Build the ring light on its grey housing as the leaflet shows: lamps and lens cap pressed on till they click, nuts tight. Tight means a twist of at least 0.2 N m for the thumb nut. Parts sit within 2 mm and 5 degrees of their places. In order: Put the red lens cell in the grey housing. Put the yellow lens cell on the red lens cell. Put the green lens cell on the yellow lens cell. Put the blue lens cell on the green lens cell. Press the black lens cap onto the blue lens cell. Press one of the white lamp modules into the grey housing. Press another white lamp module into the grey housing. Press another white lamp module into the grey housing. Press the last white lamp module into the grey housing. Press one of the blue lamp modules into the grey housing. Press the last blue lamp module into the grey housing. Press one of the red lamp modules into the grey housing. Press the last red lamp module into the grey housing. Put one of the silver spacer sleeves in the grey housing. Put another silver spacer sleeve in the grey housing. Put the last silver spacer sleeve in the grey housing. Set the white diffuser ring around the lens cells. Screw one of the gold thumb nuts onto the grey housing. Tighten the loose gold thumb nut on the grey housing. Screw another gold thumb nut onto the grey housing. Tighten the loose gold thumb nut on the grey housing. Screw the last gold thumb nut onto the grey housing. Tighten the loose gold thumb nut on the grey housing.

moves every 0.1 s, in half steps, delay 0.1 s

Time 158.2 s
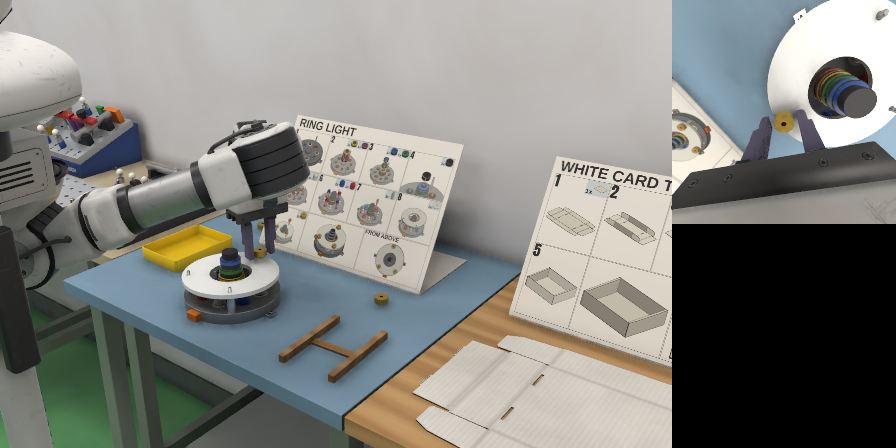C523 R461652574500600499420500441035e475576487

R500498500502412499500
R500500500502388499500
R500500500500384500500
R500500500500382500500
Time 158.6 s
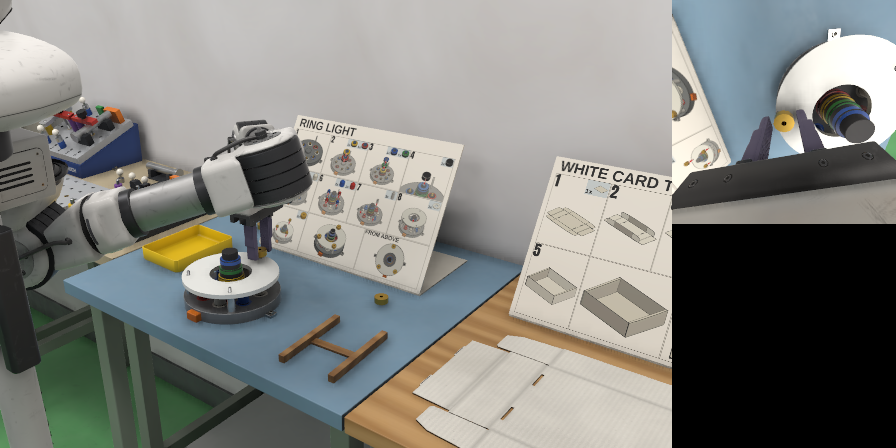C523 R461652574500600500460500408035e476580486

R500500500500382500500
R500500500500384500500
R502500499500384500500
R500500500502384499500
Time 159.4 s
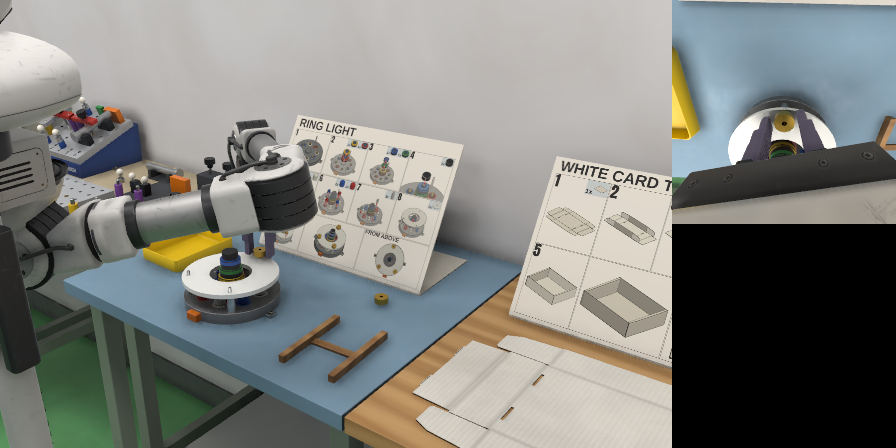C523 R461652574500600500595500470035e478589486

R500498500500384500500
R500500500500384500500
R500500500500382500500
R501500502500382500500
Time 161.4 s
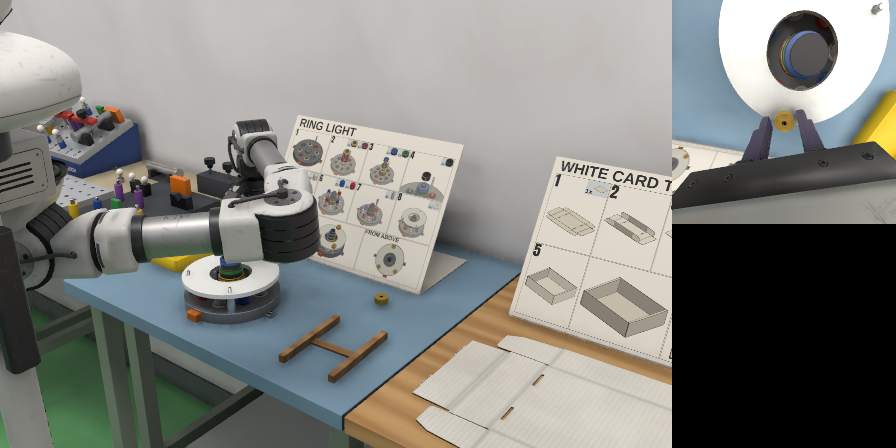C523 R461652574500600500402500519033e479600486

hold
R500500500500508500500
R500500500500548500500
R500500500500590500500
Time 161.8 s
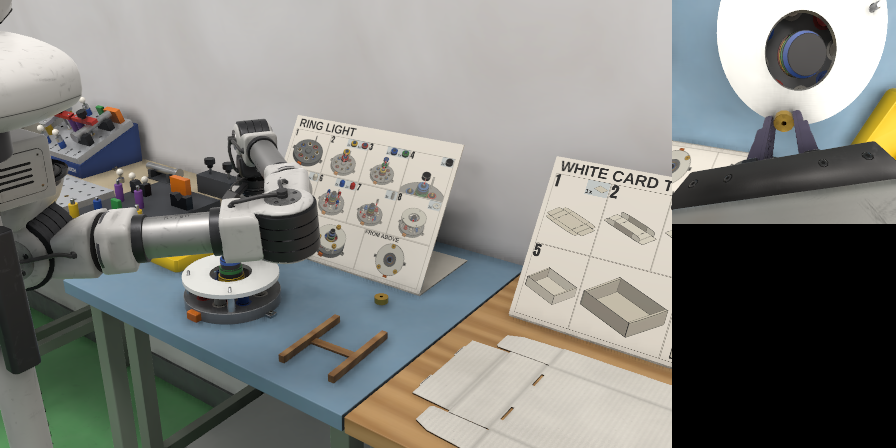C523 R461652574500600500403500525026e479600486

R500500500500612500500
R500500500501616502500
R500500500501616502500e499494498
R500500500500616500500
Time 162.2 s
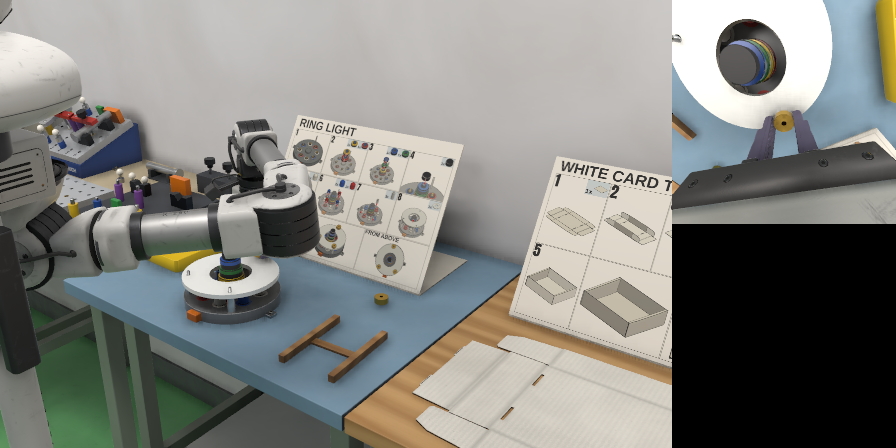C523 R461652574500600500449500586026e479597486

R500500500500616500500
R500500500500618500500
R500500500500618500500e500492497
R500500500500616500500
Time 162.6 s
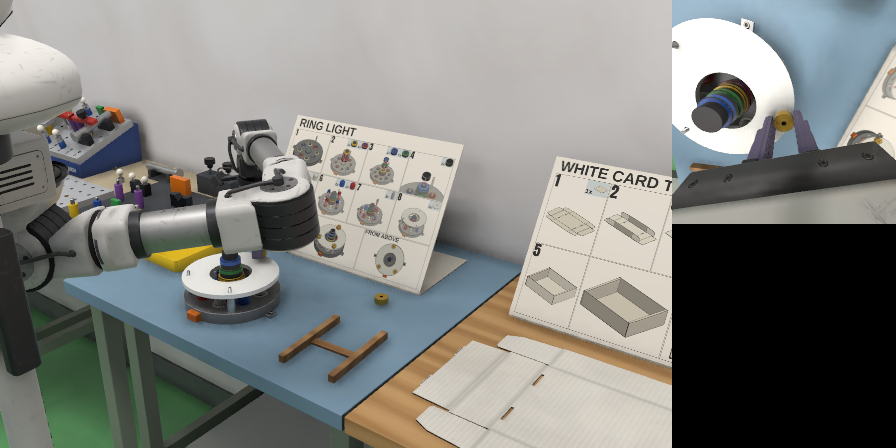C523 R461652574500600500530500595026e479595486

R500500500500616500500
R500500500500616500500
R500500500500618500500
R500500500500618500500
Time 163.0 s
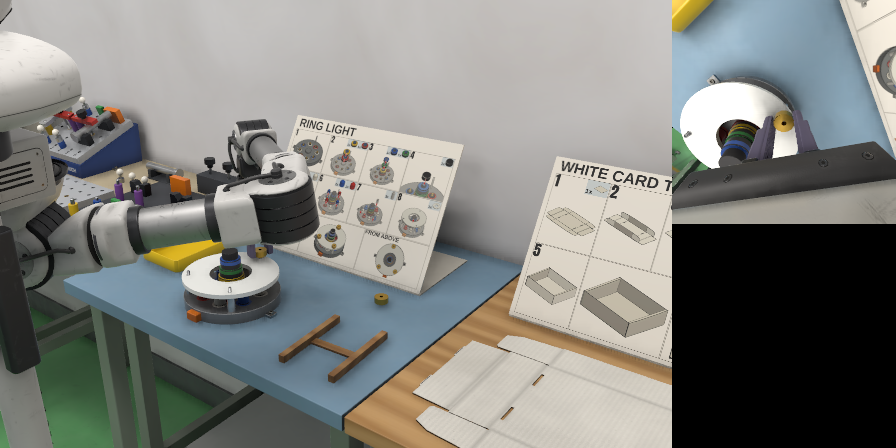C523 R461652574500600500591500542026e479592486

R500500500500616500500
R500500500500616500500
R500500500500618500500e497486500
R500502500500618500500
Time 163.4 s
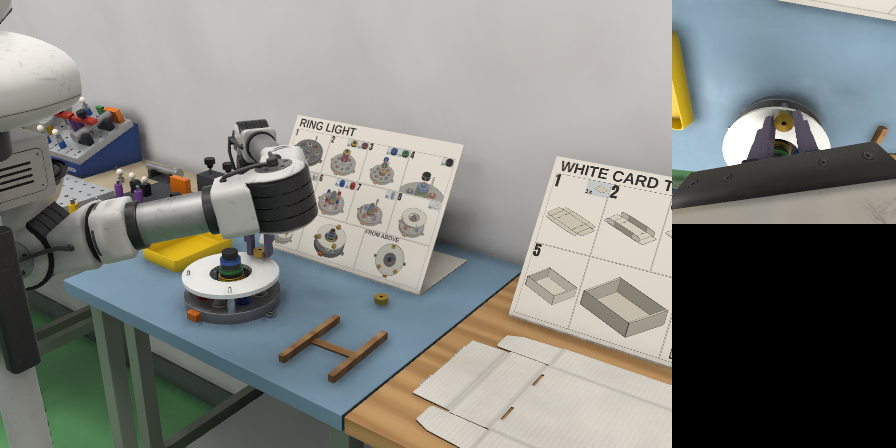C523 R461652574500600500592500461026e478588486

R500502500500616500500
R500502500500616500500
R498502501500616500500
R498502501500616500500
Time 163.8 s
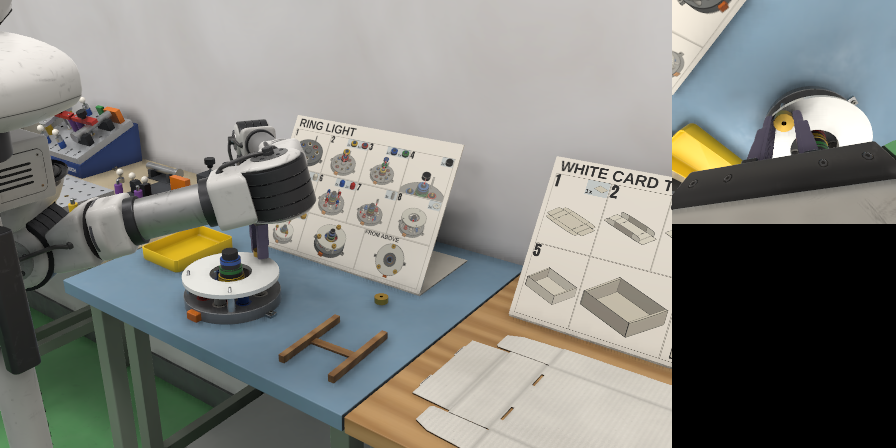C523 R461652574500600500532500405026e477585486

R500502500500616500500e496482501
R500502500500618500500
R500502500500618500500
R498502501500610500500
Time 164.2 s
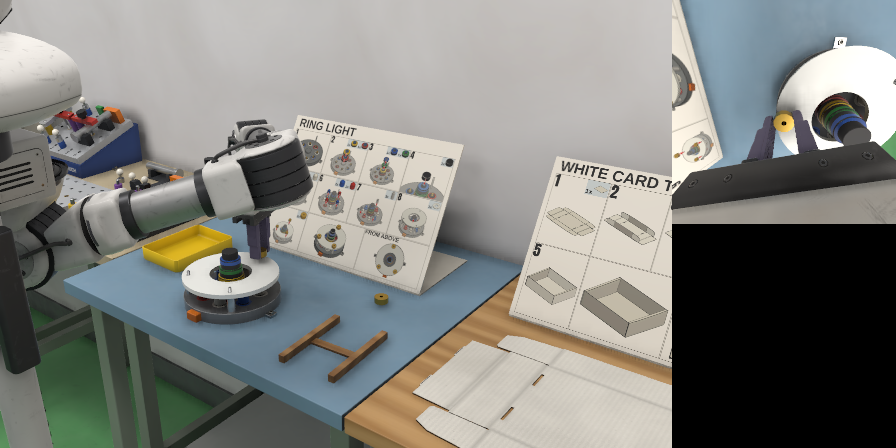C523 R461652574500600500451500413026e476580486

R498502501500570500500
hold
R500502500500504500500
hold
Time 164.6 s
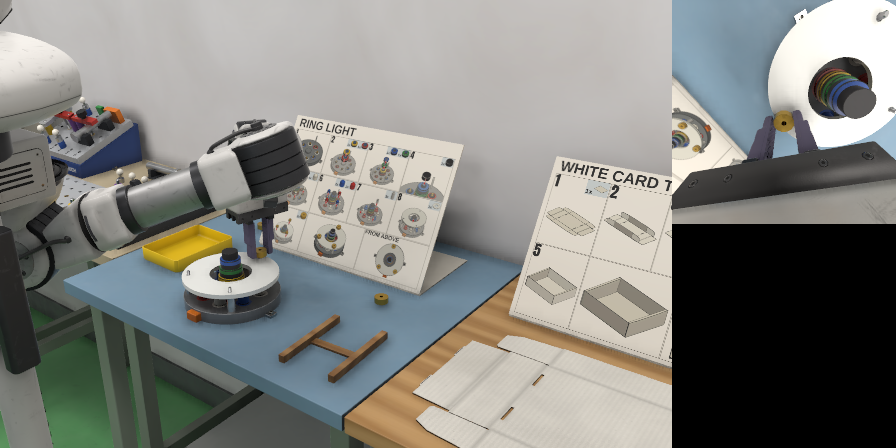C523 R461652574500600500420500440026e475576487

R498502501500500500510
R498502501500500500509
hold
R498502501500498500500
hold
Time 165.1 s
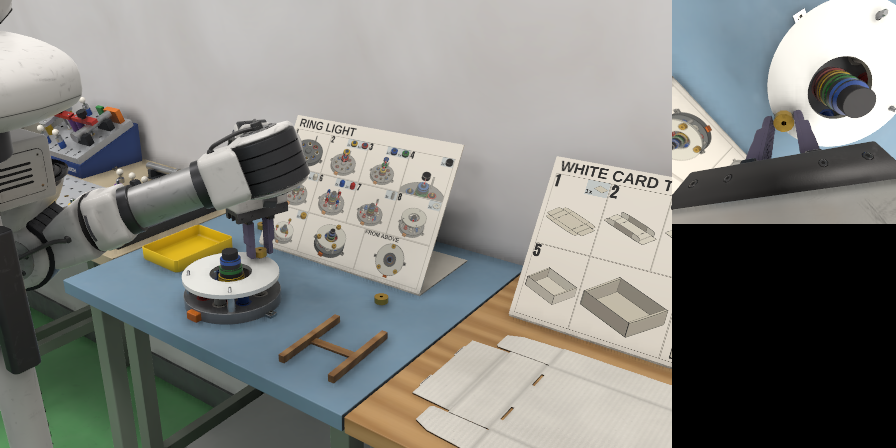C523 R461652574500600500420500441035e475576487

hold
R502500499500492500500
R502500499500454500500
R500500500500410500500
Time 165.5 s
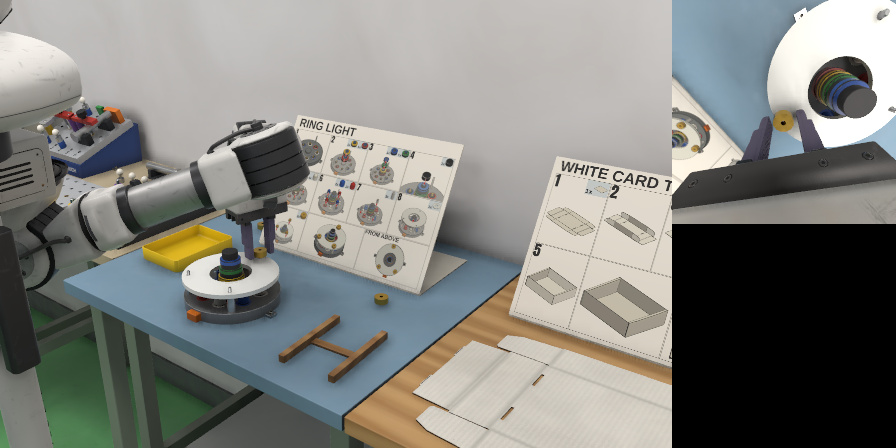C523 R461652574500600500421500439035e475576487

R500500500500388500500
R500500500500384500500e509532495
R500500500500384500500
R500500500500382500500
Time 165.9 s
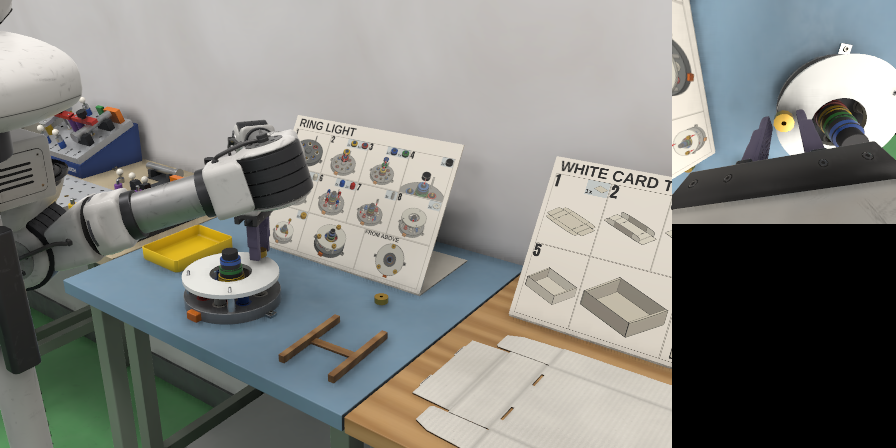C523 R461652574500600500481500402035e476581486

R500500500500382500500
R500500500500384500500
R501500502500384500500
R500500500500384500500
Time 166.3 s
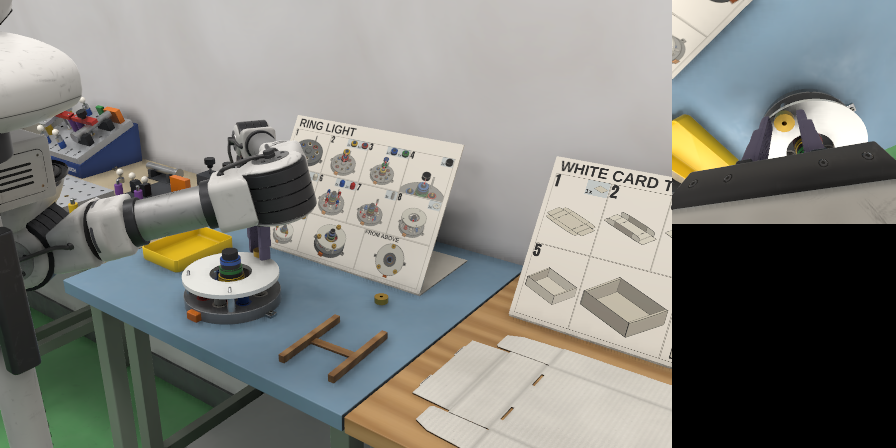C523 R461652574500600500560500420035e477586486

R500500500500384500500
R502500499500382500500
R500500500500382500500
R500500500501384502500
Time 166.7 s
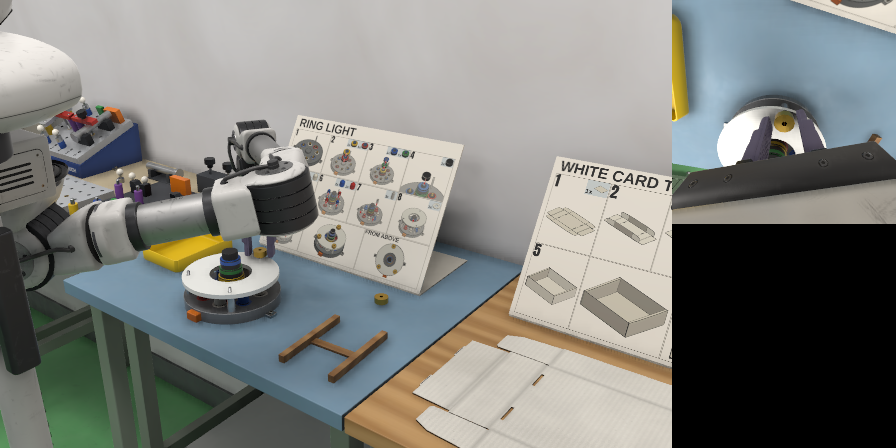C523 R461652574500600500600500491035e478590486

R500500500500384500500
R502500499500384500500
R500500500500382500500e503520500
R500500500500382500500
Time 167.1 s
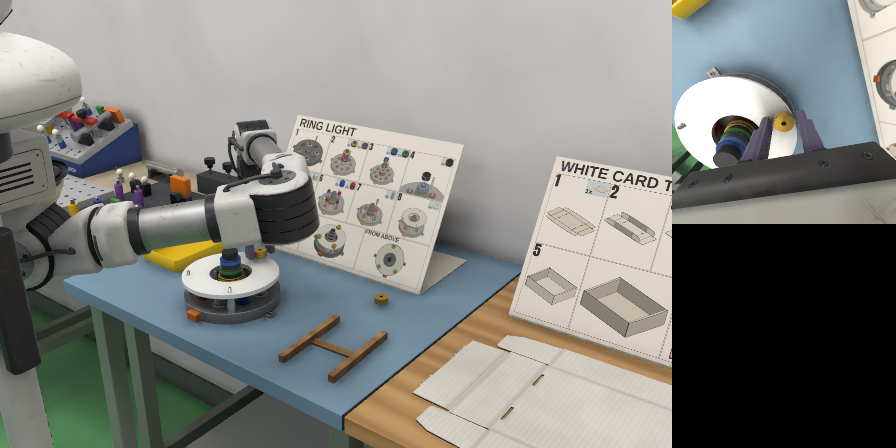C523 R461652574500600500573500568035e479593486

R500500500500384500500
R500500500500384500500
R500500500500384500500
R500500500500382500500
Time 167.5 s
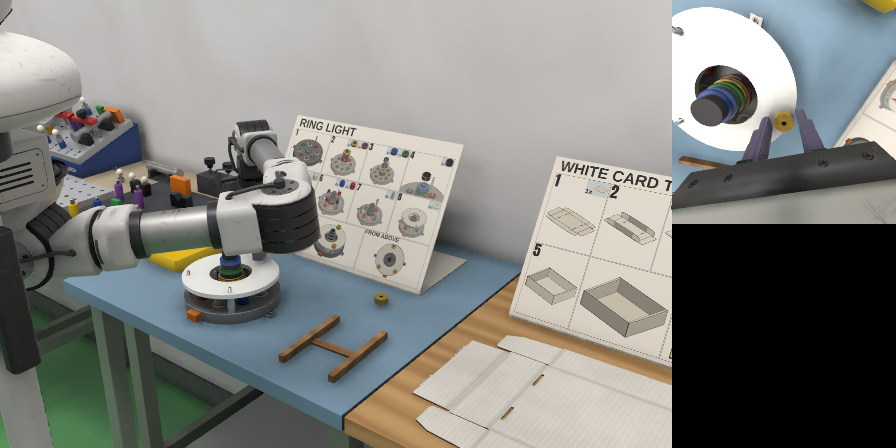C523 R461652574500600500499500600035e479596486

R500500500500382500500
R500500500500384500500
R500500500500384500500
R500500500500390500500
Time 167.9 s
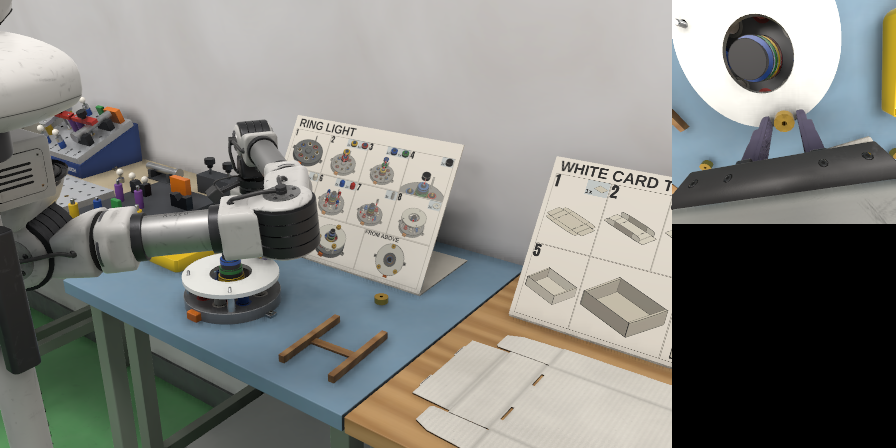C523 R461652574500600500425500566035e479598486

R500500500500430500500
R500500500500472500500
hold
hold
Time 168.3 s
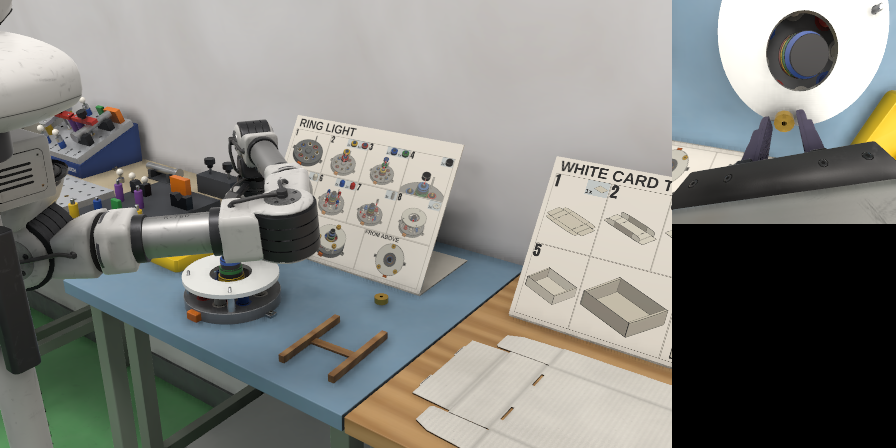C523 R461652574500600500402500519035e479599486

R500500500500502500465
hold
hold
hold
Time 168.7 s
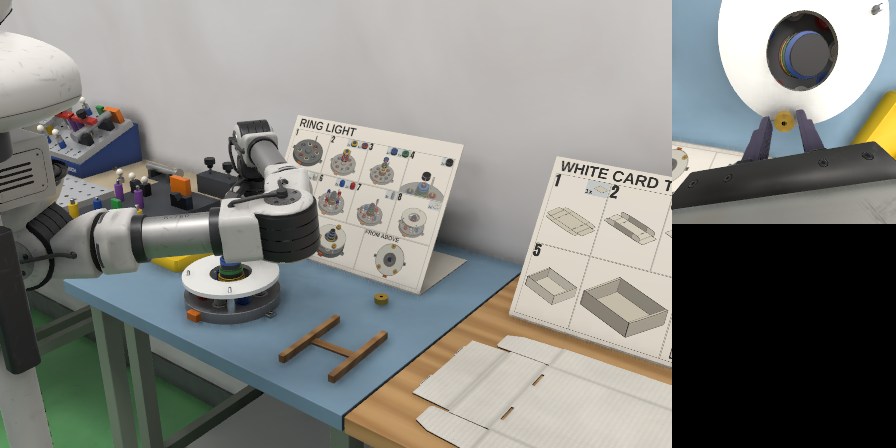C523 R461652574500600500402500519035e479599486

hold
hold
R501500502500508500500
R501500502500546500500e500502503
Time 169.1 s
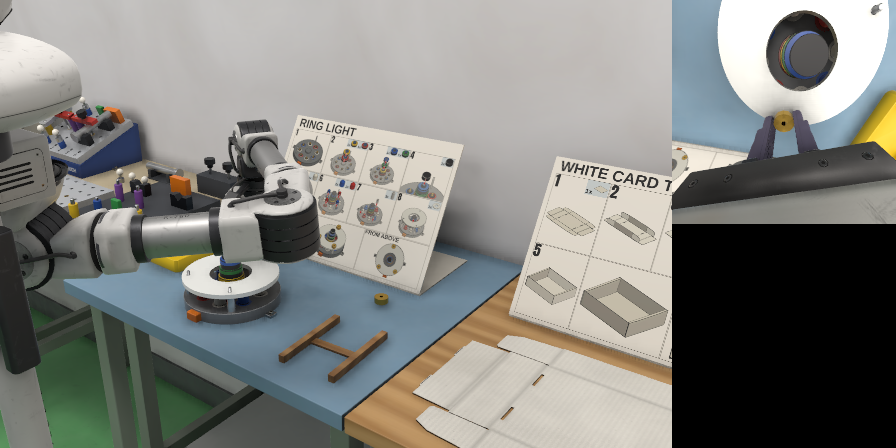C523 R460652574499600500402500520026e479599486

R500500500500588500500
R500500500500612500500
R500500500500618500500
R500500500500618500500
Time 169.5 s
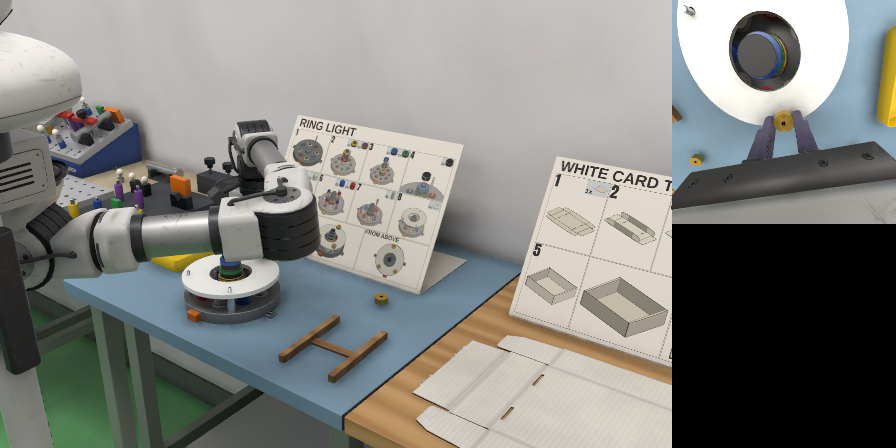C523 R461652574500600500432500573026e479599486

R500500500500616500500
R500500500500616500500e500496500
R500500500500616500500
R500500500500618500500
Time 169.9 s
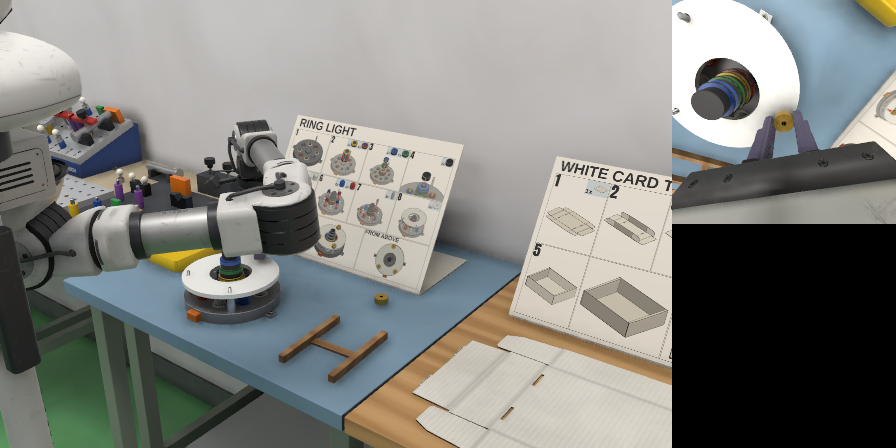C523 R461652574500600500509500600026e479597486

R500500500500618500500
R500500500500616500500
R500500500500616500500
R500502500500618500500
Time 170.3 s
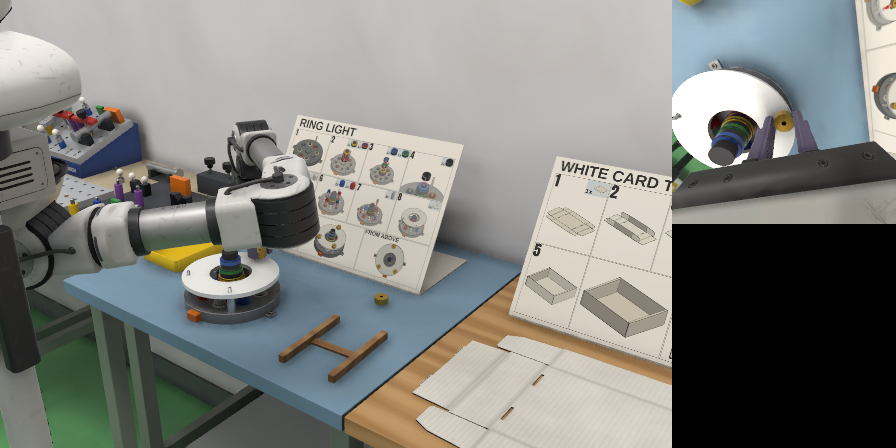C523 R461652574500600500580500560026e479594486

R500502500501618502500
R500502500501616502500
R500502500500616500500
R500502500498618501500
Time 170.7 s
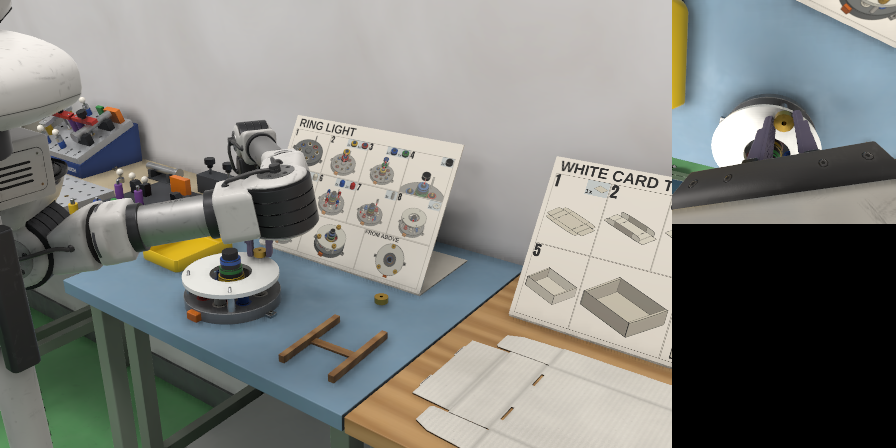C523 R461652574500600501598500481026e478590485

R500502500498618501500
R500502500500616500500
R500502500500616500500e497488500
R500502500500616500500
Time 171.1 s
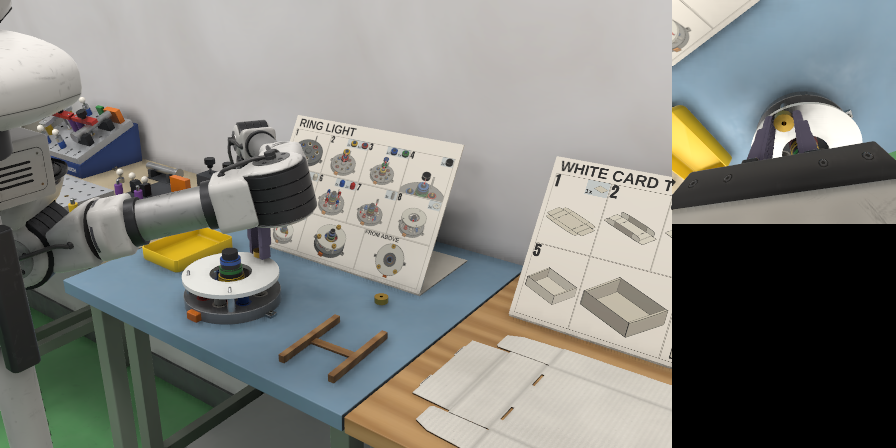C523 R461652574500600500552500414026e478586486

R498502501498618501500
R498502501500618500500
R498502501500616500500
R498502501500616500500
